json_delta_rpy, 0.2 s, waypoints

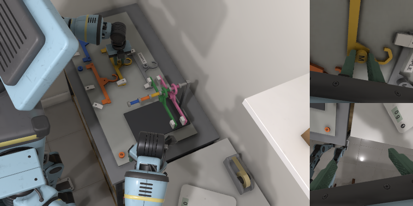R 376 -301 1080, 0 1 -100, 43 -91 -1, 110. L 534 339 818, 0 0 -100, 100 -9 0, 24. Base. Camera 188 -583 2072, 28 43 -86, 90 -42 8

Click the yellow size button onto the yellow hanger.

{"right": {"position": {"x": 0.1, "y": -0.1, "z": 0.0}}, "left": {"position": {"x": -1.0, "y": -0.1, "z": -6.0}, "grip": 0.01}, "base": {"forward": 0.0, "left": 0.1, "turn_left": 0.0}}
